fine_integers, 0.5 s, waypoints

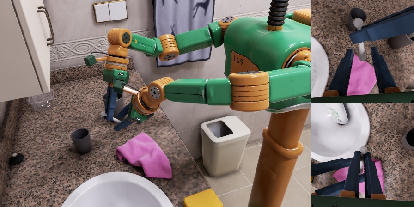R 531 -71 189, 33 36 -87, 26 -92 -28, 7. L 503 -67 163, 42 -57 -70, -44 -81 39, 34. Camera 580 569 642, -24 -80 -56, -95 32 -5
53112,-7108,18905,-27389,-2979,-5449,688,50346,-6684,16318,24533,-4365,7548,3376

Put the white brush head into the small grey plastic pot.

56473,-10285,18677,-27729,-2444,-7291,0,47261,-2464,21375,24524,-4354,7579,3376
